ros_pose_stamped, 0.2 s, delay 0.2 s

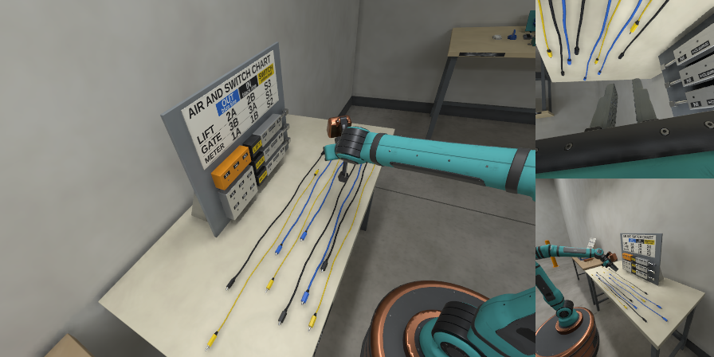R 501 -336 203, 30 -69 -66, 92 40 0, 22. Camera 409 413 756, 34 -68 -65, -93 -34 -13
pose: {position: {x: 0.5008, y: -0.3358, z: 0.2031}, orientation: {x: 0.498, y: 0.762, z: -0.227, w: 0.347}}
gripper: {position: 0.0216}

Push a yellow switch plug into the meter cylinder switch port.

pose: {position: {x: 0.5663, y: -0.3794, z: 0.1198}, orientation: {x: 0.629, y: 0.657, z: -0.287, w: 0.300}}
